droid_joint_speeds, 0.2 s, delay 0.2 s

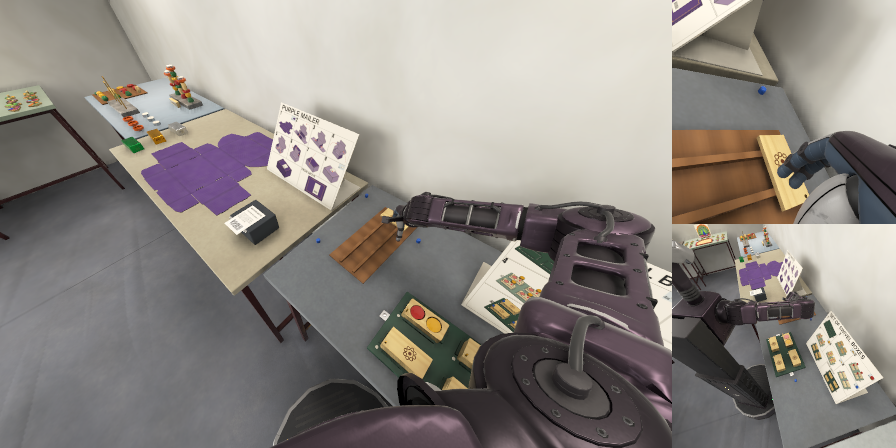R joints 65 72 -91 103 36 -54 80, 488 -364 102, 0 1 -100, 90 -43 0, 66, tips 13 0 105, 20 78 105, 6 78 105, -8 34 55, -18 32 50. Torso joints 708. Base. Camera 124 -29 646, 62 -22 -76, -33 -94 0

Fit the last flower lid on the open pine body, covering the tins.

[0.01, -0.48, 0.14, -0.82, 0.15, -0.42, 0.38, 0.19, 0.000, 0.000, 0.000, 0.000, 0.000, 0.000, 0.000, 0.000, 0.000, 0.000, 0.000, 0.000, 0.000, 0.000, 0.000, 0.000, 0.000, 0.000, 0.00]
